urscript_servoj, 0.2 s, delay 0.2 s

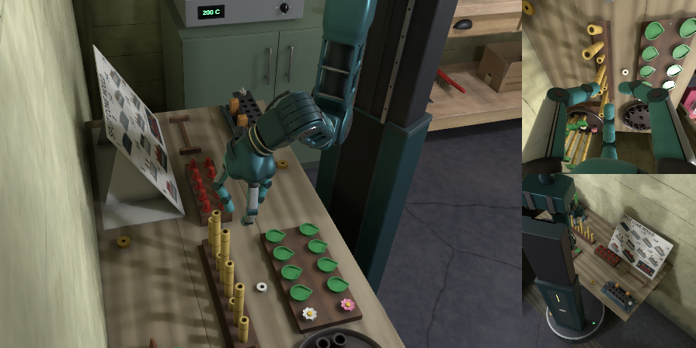R joints -20 -3 134 -46 -110 -120, 374 21 1023, 12 0 -99, -47 88 -5, 35, tips 0 -25 152, 22 13 153, -23 13 152. Torso joints 811. Base. Camera 910 544 1741, -57 -51 -64, -70 71 6
servoj([-0.3557, -0.0456, 2.3390, -0.7943, -1.9272, -2.0938])
rq_move(195)
set_thumb([0.000, -0.025, 0.152])
set_index([0.022, 0.013, 0.153])
set_middle([-0.023, 0.013, 0.152])
set_torso([0.811])
set_base([0.000, 0.000, 0.0000])

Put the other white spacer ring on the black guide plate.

servoj([-0.5144, -0.0472, 2.1835, -0.7447, -1.8875, -2.0203])
rq_move(196)
set_middle([-0.023, 0.013, 0.153])
set_base([0.000, 0.000, 0.0001])
